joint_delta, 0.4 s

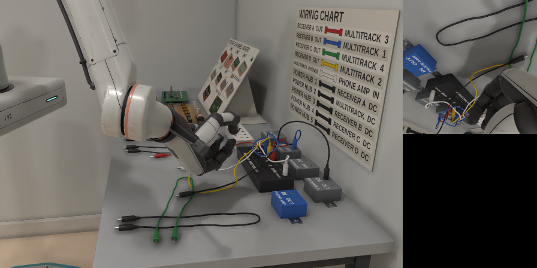R joints 22 47 108 57 74 30, 661 46 152, 59 80 9, -22 27 -94, 4, tips 24 48 154, 26 85 157, 8 62 105, -14 57 94, -30 56 84. Torso joints 589. Base. Camera 748 -704 422, -20 92 -34, 98 21 0

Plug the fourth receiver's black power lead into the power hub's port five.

R512553406383557285499t500500500i500500500m500500500r500500500l500500500 B500500500
